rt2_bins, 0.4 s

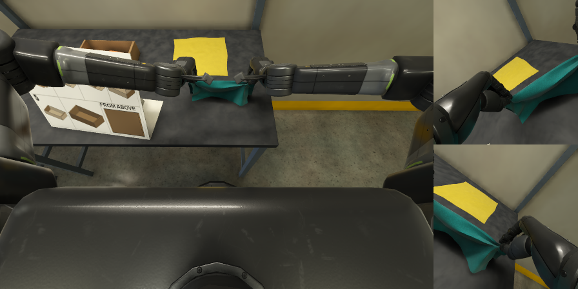R 524 -128 113, 29 9 -95, 96 4 29, 0, tips 14 39 124, 21 51 126, 6 51 125, -13 47 121, -28 49 110. L 526 89 111, 29 -9 -95, -95 7 -30, 0, tips 13 -44 124, 22 -50 126, 2 -52 127, -12 -47 122, -28 -49 109. Base. Head 0 66. Camera 61 0 573, 39 0 -92, 0 -100 0

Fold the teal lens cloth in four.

0 100 128 109 128 114 128 255 128 128 128 128 128 128 128 128 128 128 128 128 128 128 128 100 128 110 127 114 128 255 128 128 128 128 128 128 128 128 128 128 128 128 128 128 128 128 128 128 128 128
